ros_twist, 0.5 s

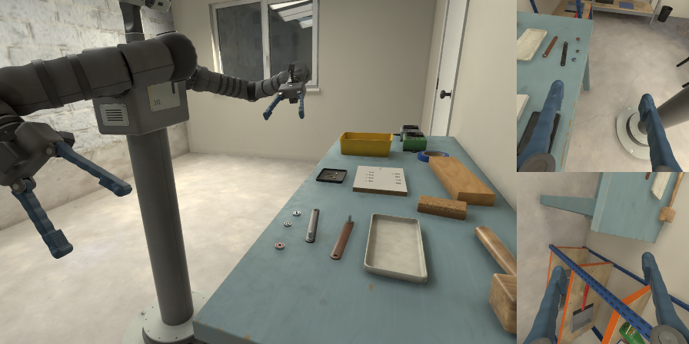R 378 -624 182, 68 2 -73, 68 35 65, 124. L 502 136 234, -8 -83 -56, -99 14 -6, 124. Camera 758 -929 382, -31 90 -32, 95 31 -5

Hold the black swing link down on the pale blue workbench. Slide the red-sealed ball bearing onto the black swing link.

right_twist: {linear: {x: 0.078, y: -0.004, z: -0.002}, angular: {x: -1.50, y: 0.09, z: 1.20}}
right_gripper: {position: 0.124}
left_twist: {linear: {x: 0.000, y: 0.000, z: 0.000}, angular: {x: 0.00, y: 0.00, z: 0.00}}
left_gripper: {position: 0.124}
